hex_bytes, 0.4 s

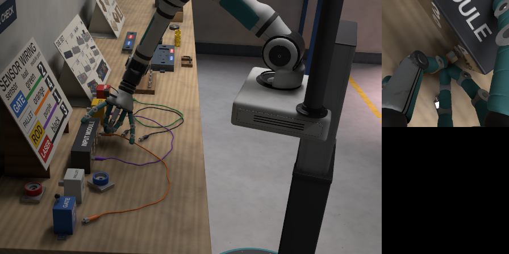R -233 852 1588, -35 83 -44, -13 42 90, 6, tips 0 -8 144, 89 -29 145, 3 11 145, -8 10 146, -89 -29 145. Base. Camera 902, 3 46 89, 100 -7 0

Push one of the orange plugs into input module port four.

856810822800800800F2D800800800800800800800800800800800800800800800800800800
